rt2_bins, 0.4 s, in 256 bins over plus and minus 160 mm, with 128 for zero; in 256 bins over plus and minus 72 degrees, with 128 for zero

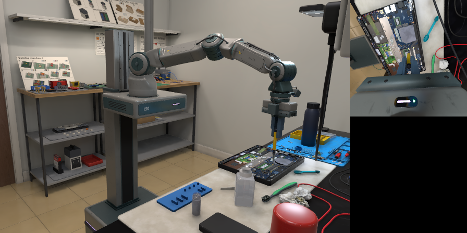R 750 72 136, 2 0 -100, 99 -16 2, 10. Base. Camera 1150 -848 409, -69 69 -23, 70 71 2

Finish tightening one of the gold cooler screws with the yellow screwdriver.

0 128 127 130 127 128 210 255 128 128 128
